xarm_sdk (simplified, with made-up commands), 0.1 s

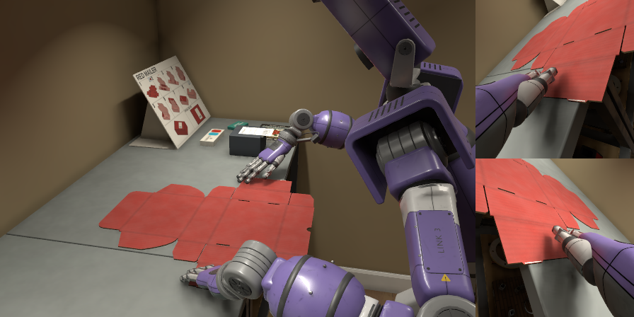R 474 -256 776, 7 8 -99, 60 79 10, 31, tips 56 104 74, 28 144 96, 4 155 100, -17 145 97. L 386 343 775, 9 -6 -99, -80 59 -11, 31, tips 56 -104 74, 27 -144 95, 4 -155 100, -18 -145 97. Base. Camera 97 992 1385, 34 -86 -37, -93 -36 0
right.set_servo_cartesian([474.0, -256.1, 775.7, 174.1, 0.3, 143.0])
right.set_gripper_position(270)
right.move_thumb(55.8, 104.1, 74.2)
right.move_index(27.5, 144.2, 95.9)
right.move_middle(4.2, 155.0, 100.0)
right.move_ring(-17.5, 145.4, 97.1)
left.set_servo_cartesian([385.7, 343.1, 774.7, -173.8, 0.2, -126.3])
left.set_gripper_position(272)
left.move_thumb(55.7, -103.9, 74.4)
left.move_index(27.5, -144.1, 95.5)
left.move_middle(4.0, -155.3, 99.6)
left.move_ring(-17.5, -144.7, 97.4)
base.move(0.0, 0.0, 0.0)

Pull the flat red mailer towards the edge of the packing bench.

right.set_servo_cartesian([468.7, -257.1, 772.4, 175.2, -0.1, 143.3])
right.set_gripper_position(133)
right.move_thumb(55.6, 103.7, 74.9)
right.move_index(26.4, 141.0, 99.3)
right.move_middle(6.0, 149.1, 105.8)
right.move_ring(-17.4, 145.3, 97.3)
left.set_servo_cartesian([380.8, 342.2, 771.8, -175.1, -0.1, -126.6])
left.set_gripper_position(137)
left.move_thumb(55.2, -104.5, 74.6)
left.move_index(27.3, -141.2, 98.7)
left.move_middle(6.0, -149.1, 105.7)
left.move_ring(-17.3, -145.0, 97.2)
base.move(0.0, -0.1, 0.0)
